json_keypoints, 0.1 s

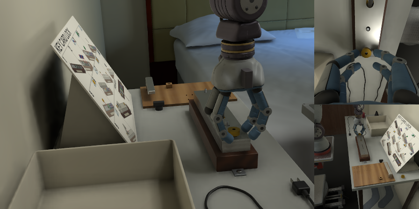R 657 136 883, -1 1 -100, -100 -10 1, 31, tips 19 -24 147, 18 23 146, -18 23 146, -18 -23 147. Camera 855 799 1205, -6 -93 -36, -99 9 -5
{"arm": {"points": [658.7, 134.4, 1002.8, 682.5, 138.1, 882.5, 631.3, 133.2, 883.2], "thumb": [18.9, -24.0, 146.9], "index": [18.4, 23.4, 146.4], "middle": [-18.4, 23.1, 146.3], "ring": [-18.4, -22.8, 146.5]}}

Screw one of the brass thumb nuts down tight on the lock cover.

{"arm": {"points": [658.3, 134.7, 1002.4, 682.5, 138.7, 882.2, 631.6, 132.8, 882.6], "index": [18.4, 23.9, 147.0], "middle": [-18.4, 23.5, 146.4], "ring": [-18.4, -23.2, 146.6]}}
